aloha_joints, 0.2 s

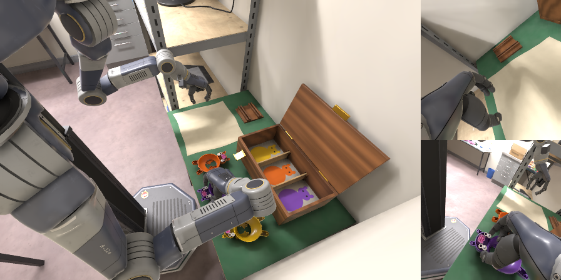R joints 46 24 -63 80 66 -104 -81, 327 -106 35, -28 4 -96, -29 95 13, 22, tips 15 21 125, 15 73 125, 6 44 74, -10 40 66, -22 39 60. L joints -33 -28 46 121 15 -63 9, 351 317 75, 0 0 -100, -97 -23 0, 45, tips 15 -17 124, 24 -77 125, 6 -77 126, -10 -40 66, -22 -40 59. Torso joints 649. Base. Camera 306 -369 656, 7 61 -79, 99 -15 -3
[-0.584, -0.494, 0.808, 2.114, 0.258, -1.101, 0.153, 0.47, 0.015, -0.017, 0.124, 0.024, -0.077, 0.125, 0.006, -0.077, 0.126, -0.010, -0.040, 0.066, -0.022, -0.040, 0.059, 0.810, 0.413, -1.104, 1.402, 1.153, -1.818, -1.417, 0.23, 0.015, 0.021, 0.125, 0.015, 0.073, 0.125, 0.006, 0.044, 0.074, -0.010, 0.040, 0.066, -0.022, 0.039, 0.060, 0.649, 0.000, 0.000, 0.000]

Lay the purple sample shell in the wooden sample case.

[-0.584, -0.494, 0.808, 2.114, 0.258, -1.102, 0.153, 0.47, 0.015, -0.017, 0.124, 0.024, -0.077, 0.125, 0.006, -0.077, 0.126, -0.010, -0.040, 0.066, -0.021, -0.040, 0.059, 0.812, 0.411, -1.105, 1.398, 1.151, -1.816, -1.422, 0.18, 0.015, 0.024, 0.125, 0.015, 0.068, 0.125, 0.006, 0.044, 0.074, -0.010, 0.040, 0.066, -0.021, 0.039, 0.060, 0.649, 0.000, 0.000, 0.000]
